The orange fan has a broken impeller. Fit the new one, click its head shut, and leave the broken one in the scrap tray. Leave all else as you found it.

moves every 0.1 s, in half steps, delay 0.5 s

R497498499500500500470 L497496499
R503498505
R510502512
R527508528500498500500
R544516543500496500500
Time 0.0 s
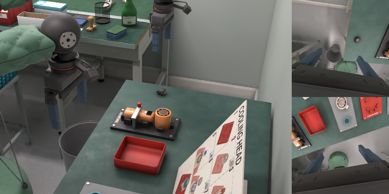C534 R451647447500600500460500408110e338608392 L515663579500600500460500408110e456623690

R557522556
R565526565500496500500e585508543 L498498501
R570526569e593506552
R569524567499496498500e589508555
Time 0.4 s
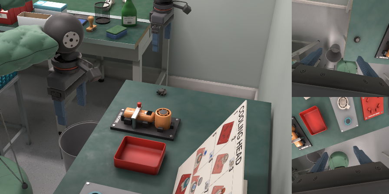C534 R456649451500600500461500408080e342608394 L515663579500600500460500408110e456623690

R569524567501496497500
R568526566501496497500
R568526566500496500500
R569526567500496500500
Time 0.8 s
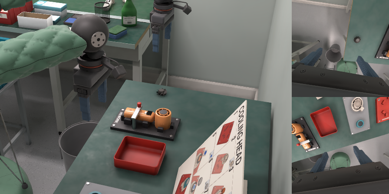C534 R471655465499600500463499407080e358608402 L515663579500600500460500408110e456623690

R569526567501496497500
R569526567501496497500e576518575
R568524566499496498500
R569524567499494498500
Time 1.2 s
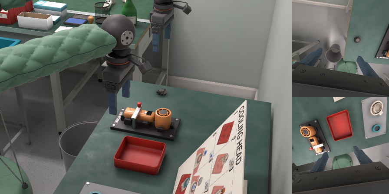C534 R485660478499600500466500406080e375610414 L515663579500600500460500408110e456623690

R562530560
R550538549502498499500
R533538533502498499500
R513532513
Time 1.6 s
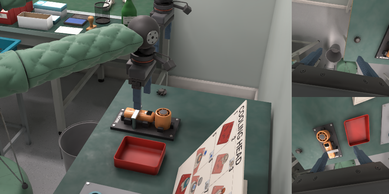C534 R502667495499600500470499405080e391613429 L515663579500600500460500408110e456623690

R501518502
hold
hold
hold
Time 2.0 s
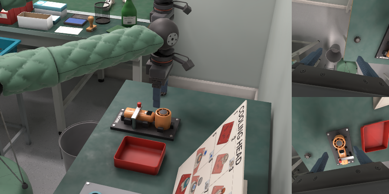C534 R512676504499600500471500404080e401618441 L515663579500600500460500408110e456623690

R497498499
hold
R496496498
R493494497
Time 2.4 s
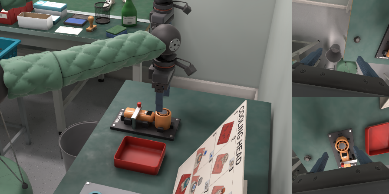C534 R513677504500600500471500404080e402619442 L515663579500600500460500408110e456623690

hold
hold
hold
R499508491
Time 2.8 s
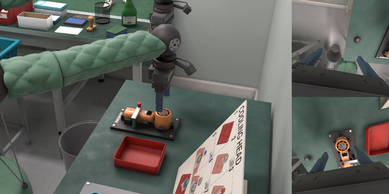C534 R513677504500600500471500404080e401619442 L515663579500600500460500408110e456623690

R500522486
R501536487
R500544493
R498540497
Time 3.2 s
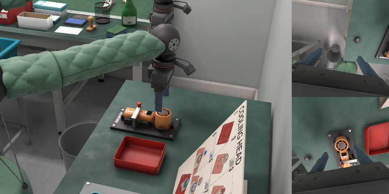C534 R512677504500600500472500404080e401619441 L515663579500600500460500408110e456623690

R496528498
R497514499
R497504499
hold
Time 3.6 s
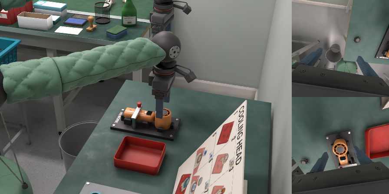C534 R513686502500600500471500404080e401624440 L515663579500600500460500408110e456623690

R497496499500500500460
R497496499500500500460
R497496499500500500460
R497496499499500498460
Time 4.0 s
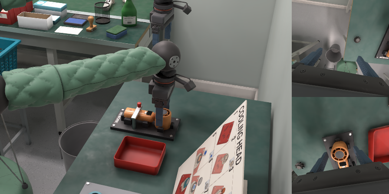C534 R513689502500600500471500404080e401626440 L515663579500600500460500408110e456623690

R496496498499500498490
R496498498500500500490
R496498498500500500490
hold
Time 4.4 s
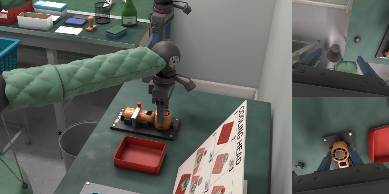C534 R513689502500600500471500404051e401626440 L515663579500600500460500408110e456623690

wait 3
R496488498 L496498486500500500460
R496476498 L496500472500498500460
R498460497 L496504446500498500460
R494442494 L494506423500496500460
R474444478e493478493 L492508406502496499478e538502414
